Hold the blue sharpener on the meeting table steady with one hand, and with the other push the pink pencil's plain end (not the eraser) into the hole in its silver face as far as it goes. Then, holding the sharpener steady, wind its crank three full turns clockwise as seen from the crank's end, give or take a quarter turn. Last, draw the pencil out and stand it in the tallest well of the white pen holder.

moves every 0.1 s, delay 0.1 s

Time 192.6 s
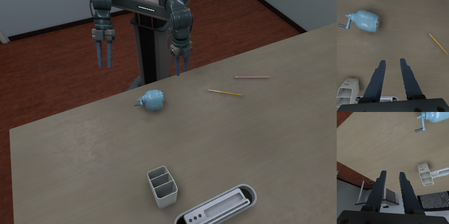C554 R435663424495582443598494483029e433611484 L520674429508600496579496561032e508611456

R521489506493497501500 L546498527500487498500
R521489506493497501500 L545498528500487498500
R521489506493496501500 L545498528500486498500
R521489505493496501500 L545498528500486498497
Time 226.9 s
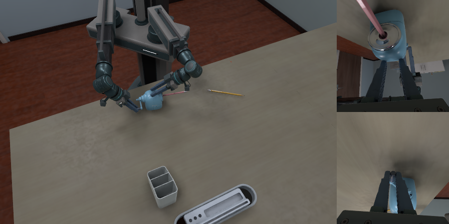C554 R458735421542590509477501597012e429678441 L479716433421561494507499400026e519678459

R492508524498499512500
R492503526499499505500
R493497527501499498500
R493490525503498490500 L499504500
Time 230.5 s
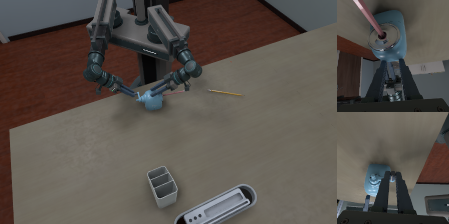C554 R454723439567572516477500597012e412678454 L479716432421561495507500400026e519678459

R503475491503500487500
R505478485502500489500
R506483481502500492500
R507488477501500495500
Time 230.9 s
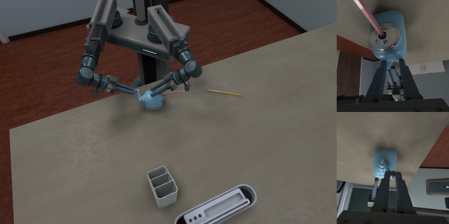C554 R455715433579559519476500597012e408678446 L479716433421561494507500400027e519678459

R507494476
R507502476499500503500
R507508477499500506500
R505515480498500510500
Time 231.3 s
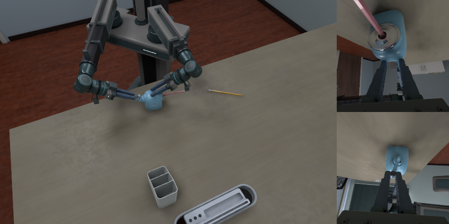C554 R458715422578559519476500597012e410678436 L479716433421561495507500400026e519678459

R504520484496500513500
R502521490496500514500
R500518496497500513500
R500510499498500509500
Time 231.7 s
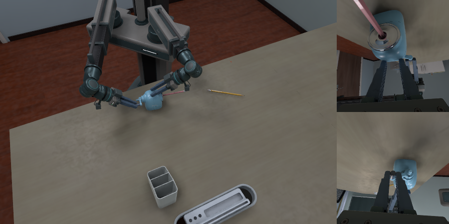C554 R459723417567572516476501597012e417678432 L479716433421561495507500400026e519678459

hold
R499500501
hold
R499496500500500500500
hold
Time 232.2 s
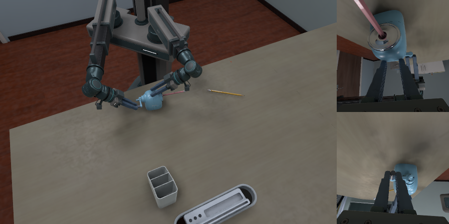C554 R459724417566574516476501597012e418678432 L479716433421561495507500400026e519678459

hold
R499498500
R500501500500500501518
hold
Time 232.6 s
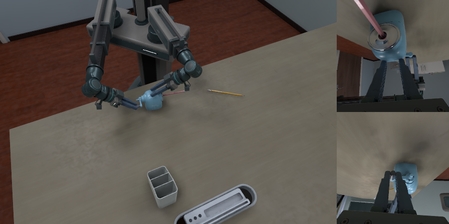C554 R459724417566574516476500597012e418678432 L479716433421561495507500400026e519678459

hold
hold
hold
hold
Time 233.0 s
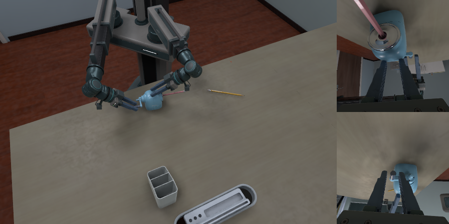C554 R459724417565574516476500597030e418678432 L479716433421561495507500400026e519678459

hold
R498498501500500499500
R496496500500500498500
R494494500501500497500
R494493499501500496500
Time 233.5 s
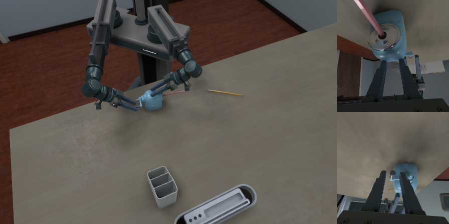C554 R458723417567573516476500597030e416678432 L479716433421561495507500400026e519678459

R496495499
R498498500500500499500
hold
hold
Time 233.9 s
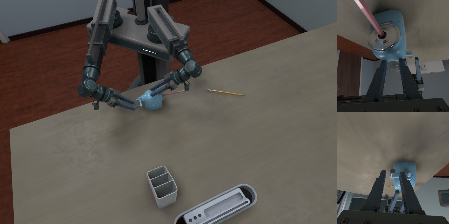C554 R457722416569570516476501597030e414678432 L479716433421561495507500400026e519678459

R500499500
R500495500e500496500 L499499502e497496500
R500487501e500489500 L499492502e497489500
R500480501e500482500 L499483502e498482500
R500478501e500480500 L499479502e499480500
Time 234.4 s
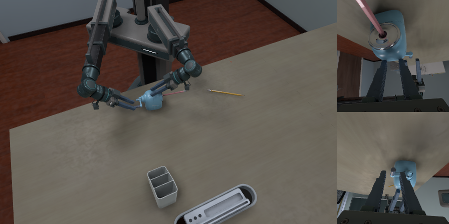C554 R457719416569570517476500597030e414674432 L479714433422562495506500400025e518674459

R500483501e500484500 L500483501e500484500
R500491501 L500492501
hold
R499499501
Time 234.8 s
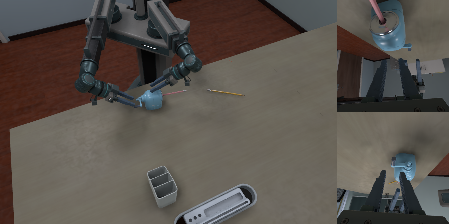C554 R457714416569570517476500597030e414669432 L479709433422562495506500400025e518669459

hold
hold
R507497507500502499500 L513504504501500497516
R514496513500503499500 L527510508503499493500
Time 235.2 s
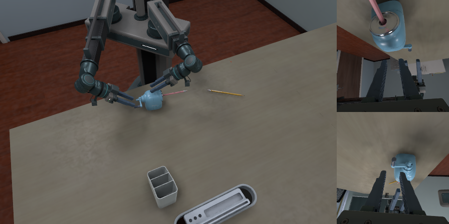C554 R458713417570570516477500597030e414670433 L481710433423564496506501400025e519670460

R520495518500504499500 L534514513505498490500
R523495520500505498500 L534518515506497487500
R523495521500505498500 L532520515506497486500
R521495520501505497500 L529520513505496485500
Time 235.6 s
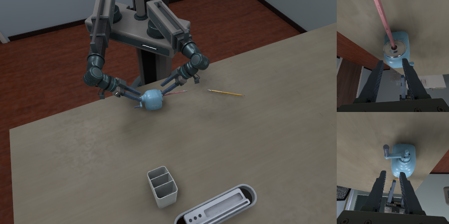C554 R468712425572568511484501599030e421669444 L496717439436577499511508401041e524669462

R520495518501505498500 L529519510505496485500
R519495517500504498496 L530517509505496485500
R516496515500504498500 L529513508504496487500
R514496513500503498500 L525510507503497489500
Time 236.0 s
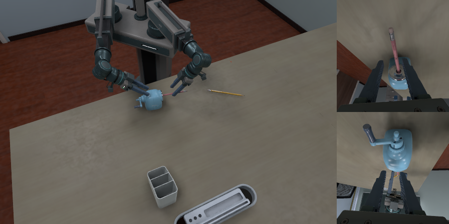C554 R476711432575566507491500600030e426669453 L509725443453588501520512403041e526669465

R511497510500502499500 L519507505502497491500
R508497508500502499500 L513505504502498493500
L507502503501499496500
hold
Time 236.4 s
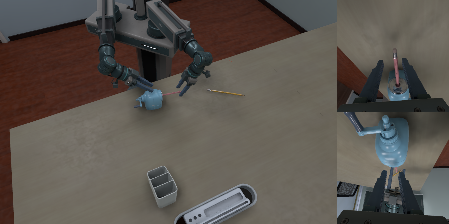C554 R480710435576565505494500600026e429669458 L516728444462593502524512404041e527669465

R499499501
hold
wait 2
R498501498500500502500 L500499498498500499500
R496504496500500503500 L501500495497500499500
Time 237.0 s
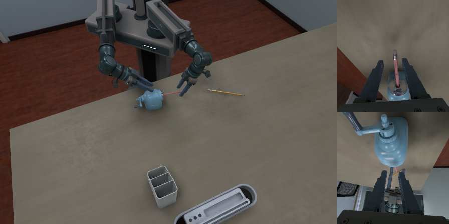C554 R480711435575565505494500600026e429669457 L516728444463593501524511404041e526669465

R497506497500500504500 L500499496497500499500
R499506500499500505500
R500505501499500504500 L500499501500500500500
R499504501500500503500
